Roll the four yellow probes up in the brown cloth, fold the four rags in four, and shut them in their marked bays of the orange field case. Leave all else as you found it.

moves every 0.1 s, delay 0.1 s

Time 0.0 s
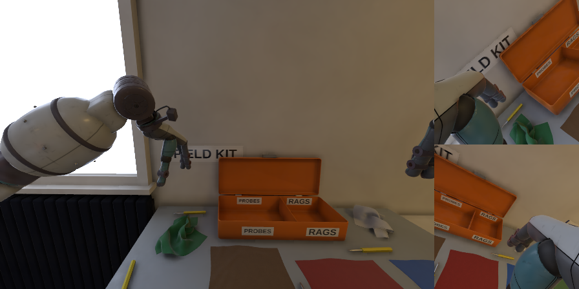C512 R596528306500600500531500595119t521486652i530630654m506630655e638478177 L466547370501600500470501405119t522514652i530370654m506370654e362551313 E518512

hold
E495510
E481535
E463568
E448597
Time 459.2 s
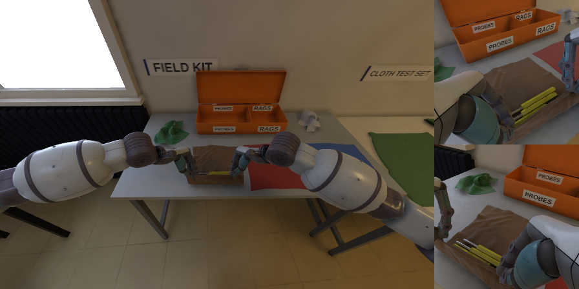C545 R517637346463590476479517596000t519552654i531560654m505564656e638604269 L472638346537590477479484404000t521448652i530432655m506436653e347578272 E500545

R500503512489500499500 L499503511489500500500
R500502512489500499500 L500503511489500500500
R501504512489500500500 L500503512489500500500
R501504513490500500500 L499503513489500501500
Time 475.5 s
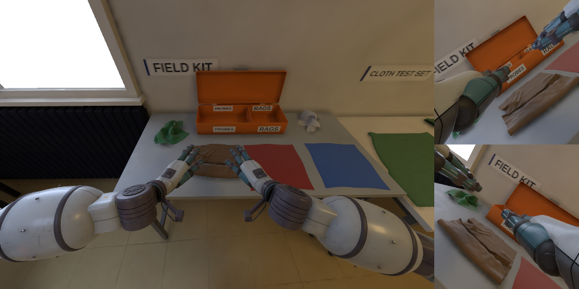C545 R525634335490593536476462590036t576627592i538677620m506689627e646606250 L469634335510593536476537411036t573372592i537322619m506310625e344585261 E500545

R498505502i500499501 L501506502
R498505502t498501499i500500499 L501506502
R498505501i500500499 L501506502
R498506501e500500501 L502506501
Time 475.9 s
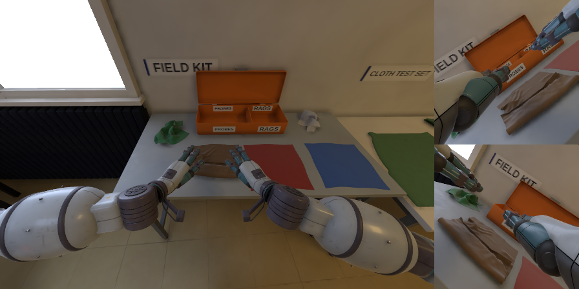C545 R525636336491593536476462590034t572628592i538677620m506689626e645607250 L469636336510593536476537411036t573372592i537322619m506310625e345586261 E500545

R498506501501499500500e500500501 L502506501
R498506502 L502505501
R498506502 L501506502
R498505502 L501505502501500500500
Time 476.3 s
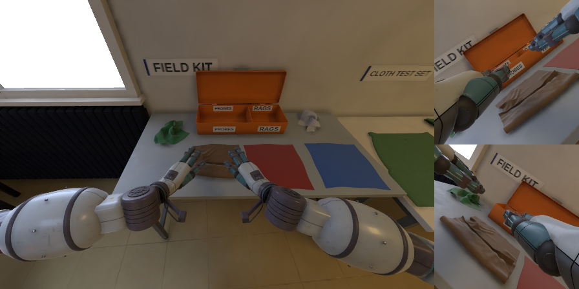C545 R524638336490592537475462589035t572628591i538677619m506689626e644608250 L470638336510593536476537410036t573372592i537322619m506310625e346588261 E500545

R498505501 L501506502
R498505501 L502506501
R498505502 L502505501500501500500
R499506502 L501505501
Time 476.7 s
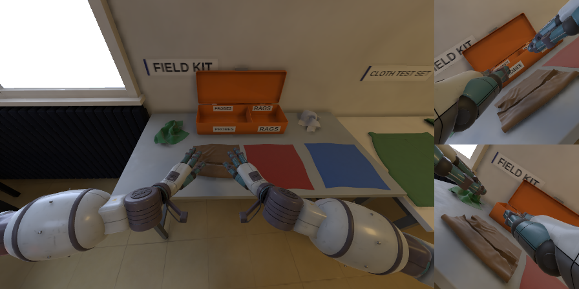C545 R523640337490592537475462589035t572628591i538677619m506689626e643609250 L470640337510593537476538411036t573372592i537322619m506310625e346589261 E500545

R499506502 L501505502
R498506502 L501506502
R498505502 L501506502
R498505501501499501500 L501506501501500500500
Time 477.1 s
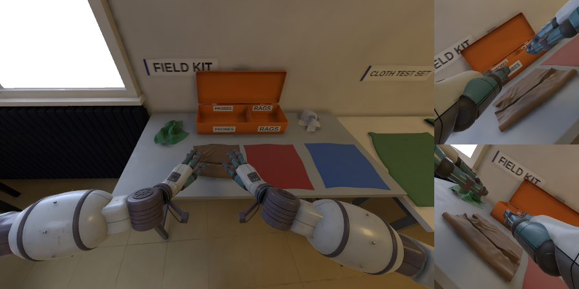C545 R522643338490592537475462589035t572628591i538677619m506689626e642610250 L471642337511593536475538411036t573372592i537322619m506310625e347590261 E500545

R498505501 L502506501
R499506501 L502506501e502501503
R498506502 L502505502
R498506502 L501505502
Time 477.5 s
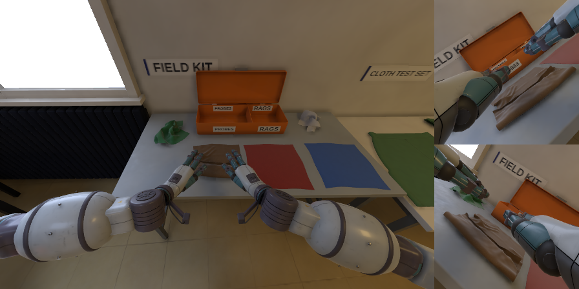C545 R522645338489592538475461589035t572628591i538677619m506689626e642611250 L471645338511592537475539411036t573372592i537322619m506310625e348591261 E500545

R498506502 L501506501
R498505501 L501506501
R498506501 L501506502
R499506501 L501506502
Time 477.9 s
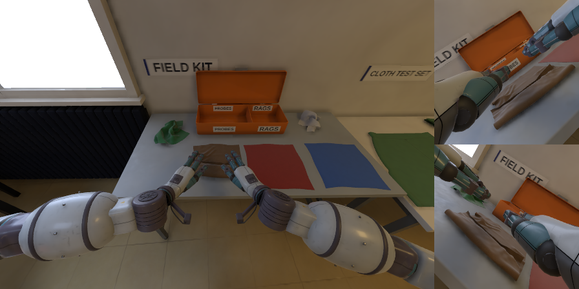C545 R521647339489592538475461589035t572628591i538677619m506689626e641613249 L472647338511592537475539411036t573372592i537322619m506310625e348592262 E500545

R499506502 L501505502
R498505502 L502505501
R498505502 L502505502501501500500
R498505502501499500500 L502506502
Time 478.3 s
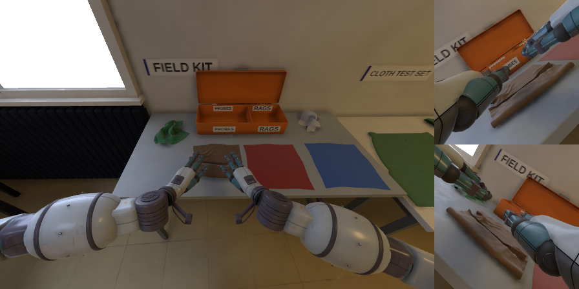C545 R520649340489592538475461589035t572628591i538677619m506689626e640614249 L472649339511592537475539411036t573372592i537322619m506310625e349593262 E500545

R498505502e500499502 L501506502
R498506501 L501506501
R499505502 L501506501
R499506502 L502506501
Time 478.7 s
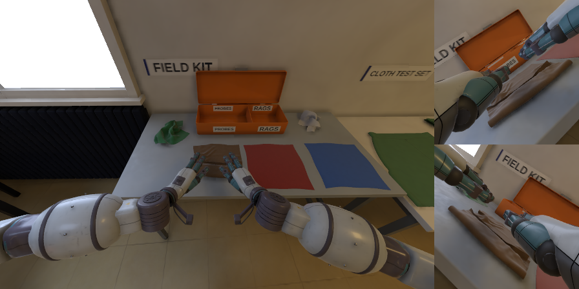C545 R519651341489592538474460588035t572628591i538677619m506689626e639614250 L473652340511592538474539412036t573372592i537322619m506310625e350595262 E500545

R498505502 L502505502
R498506501 L501505502
R498505501 L501506502
R498506502 L501506501
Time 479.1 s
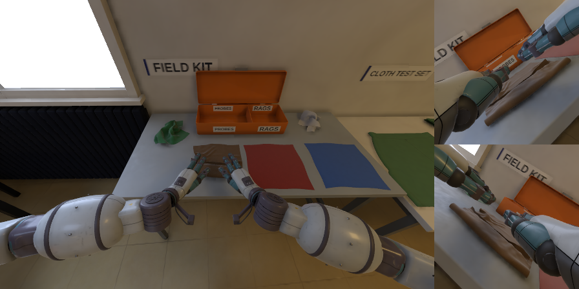C545 R519654341489592538474460588035t572628591i538677619m506689626e638615249 L474654341511592538474539412036t573372592i537322619m506310625e351596262 E500545

R498506502 L501506501
R498506502 L501505502
R499505502500499500500 L502505502
R499505501 L502505502501500499500
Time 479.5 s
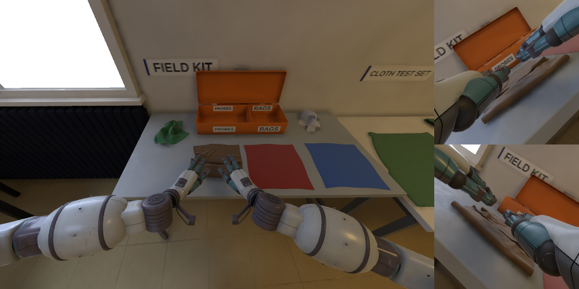C545 R518656342489592538474460588035t572628591i538677619m506689626e637617249 L474657341511592538474539412036t573372592i537322619m506310625e352598262 E500545

R499506501 L501506501
R497506501 L501506501e501500502
R497506502 L502506501500501500500e502500503
R498506502501500500500 L502506502e502501502
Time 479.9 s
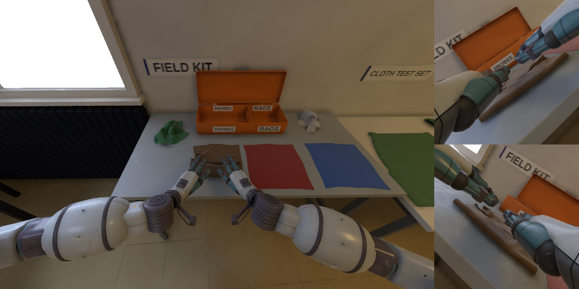C545 R517658343489592538473460588035t572628591i538677619m506689626e637618249 L475659342512592538474540412036t573372592i537322619m506310625e352599262 E500545

R499506502 L501506502
R499505501 L501505502
R498505501 L501506501
R498506501 L501506501
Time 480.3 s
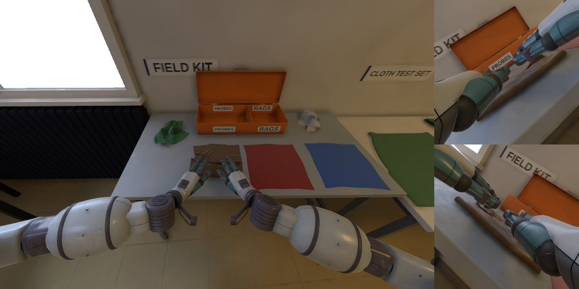C545 R516661344489591539473459587035t572628591i538677619m506689626e635619249 L475661343512592538473540412036t573372592i537322619m506310625e353599263 E500545

R498506502 L501506501
R499504502 L501504501
hold
hold
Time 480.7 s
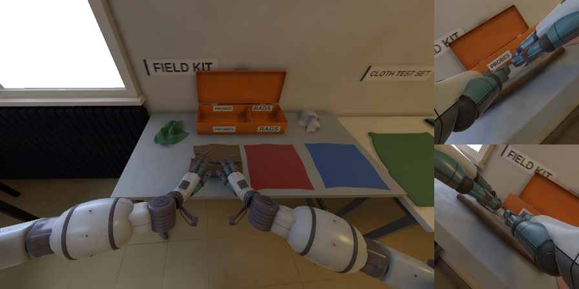C545 R516663344489591539473460588035t572628591i538677619m506689626e634620249 L476664343512592538473540412036t573372592i537322619m506310625e354601262 E500545

hold
R500501500 L500501500
R500502500 L500502501
R500503500 L500503501501500500500
R500502500 L500503500
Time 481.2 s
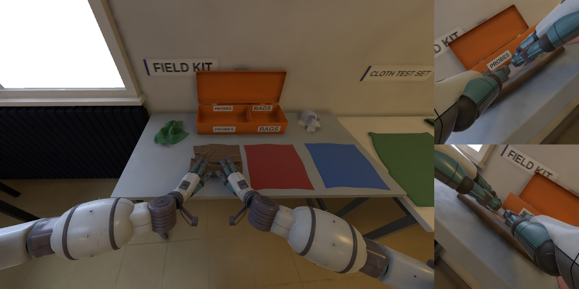C545 R516664344489591539473459587035t572628591i538677619m506689626e634620249 L476664343512592538473540412036t573372592i537322619m506310625e354601263 E500545

R500503500 L500503499
R500503500500499501500 L501502500
R500503500 L501503500
R500503500500500500500 L500503500
